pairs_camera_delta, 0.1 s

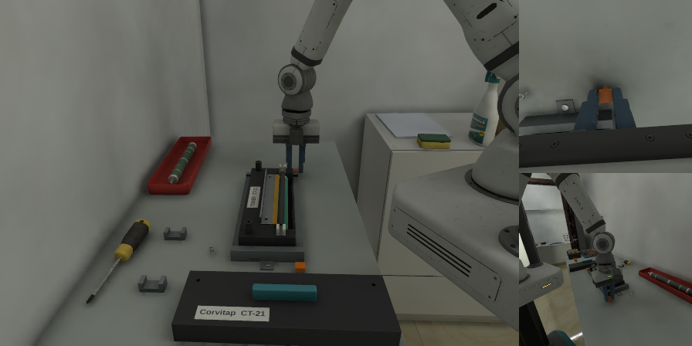R 91 -14 960, 2 91 42, 100 1 -7, 17. Base. Camera 422, -2 -90 -43

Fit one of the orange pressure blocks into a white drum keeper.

position x=+0 y=+0 z=+0 rotation rx=+0.0 ry=+0.0 rz=+0.1 grip=-8
